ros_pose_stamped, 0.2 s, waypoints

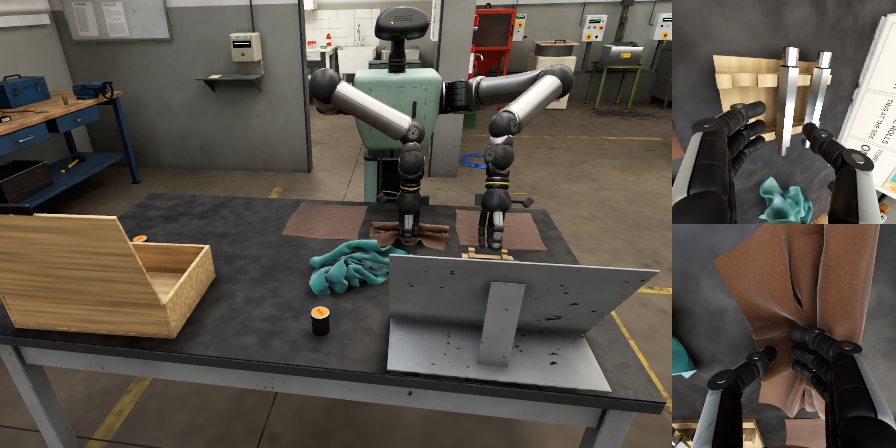R 511 25 19, 4 1 -100, -99 12 -4, 16, tips 0 -18 145, 23 16 146, 0 16 146, -23 16 147. L 665 235 79, 44 -5 -89, 89 -9 45, 42, tips 0 31 145, 23 -29 147, 0 -29 147, -23 -29 146. Base. Camera 1679 -106 666, -88 -7 -46, -6 100 -3
right_pose: {position: {x: 0.5105, y: 0.0248, z: 0.0193}, orientation: {x: -0.663, y: 0.749, z: -0.012, w: 0.019}}
right_gripper: {position: 0.0159}
right_thumb: {thumb_x: 0.0000, thumb_y: -0.0176, thumb_z: 0.1449}
right_index: {index_x: 0.0230, index_y: 0.0164, index_z: 0.1465}
right_middle: {middle_x: 0.0000, middle_y: 0.0160, middle_z: 0.1463}
right_ring: {ring_x: -0.0230, ring_y: 0.0156, ring_z: 0.1465}
left_pose: {position: {x: 0.6648, y: 0.2346, z: 0.0786}, orientation: {x: 0.722, y: 0.653, z: 0.151, w: 0.173}}
left_gripper: {position: 0.0421}
left_thumb: {thumb_x: 0.0000, thumb_y: 0.0308, thumb_z: 0.1448}
left_index: {index_x: 0.0230, index_y: -0.0290, index_z: 0.1467}
left_middle: {middle_x: 0.0000, middle_y: -0.0290, middle_z: 0.1466}
left_ring: {ring_x: -0.0230, ring_y: -0.0291, ring_z: 0.1463}
base: {forward: 0.0000, left: 0.0000, turn_left: 0.000}

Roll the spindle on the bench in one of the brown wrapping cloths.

right_pose: {position: {x: 0.5167, y: 0.0241, z: 0.0185}, orientation: {x: -0.663, y: 0.749, z: -0.012, w: 0.019}}
right_gripper: {position: 0.0175}
right_thumb: {thumb_x: 0.0000, thumb_y: -0.0176, thumb_z: 0.1450}
right_index: {index_x: 0.0230, index_y: 0.0168, index_z: 0.1470}
right_middle: {middle_x: 0.0000, middle_y: 0.0173, middle_z: 0.1466}
right_ring: {ring_x: -0.0230, ring_y: 0.0173, ring_z: 0.1465}
left_pose: {position: {x: 0.6647, y: 0.2344, z: 0.0787}, orientation: {x: 0.722, y: 0.653, z: 0.151, w: 0.173}}
left_gripper: {position: 0.0417}
left_thumb: {thumb_x: 0.0000, thumb_y: 0.0306, thumb_z: 0.1448}
left_index: {index_x: 0.0230, index_y: -0.0293, index_z: 0.1467}
left_middle: {middle_x: 0.0000, middle_y: -0.0288, middle_z: 0.1466}
left_ring: {ring_x: -0.0230, ring_y: -0.0292, ring_z: 0.1463}
